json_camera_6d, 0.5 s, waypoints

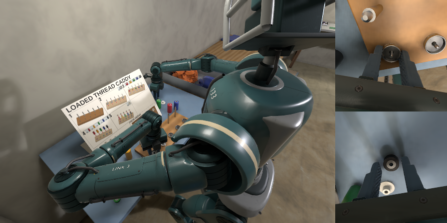R -74 -98 1058, -3 75 66, 31 -62 72, 34. L -61 188 717, -1 75 67, 89 -29 34, 29. Base. Camera 656, 0 -74 -67
{"right": {"position": [-0.074, -0.098, 1.058], "rotation": [-0.950, -0.224, 0.218, 0.311, -0.621, 0.720], "gripper": 0.034}, "left": {"position": [-0.061, 0.188, 0.717], "rotation": [-0.449, -0.600, 0.662, 0.893, -0.291, 0.343], "gripper": 0.029}, "base": [0.000, 0.000, 0.000]}

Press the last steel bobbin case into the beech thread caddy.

{"right": {"position": [-0.075, -0.096, 1.061], "rotation": [-0.950, -0.223, 0.218, 0.311, -0.620, 0.720], "gripper": 0.033}, "left": {"position": [-0.062, 0.188, 0.716], "rotation": [-0.449, -0.598, 0.664, 0.893, -0.297, 0.337], "gripper": 0.017}, "base": [0.000, 0.000, 0.000]}
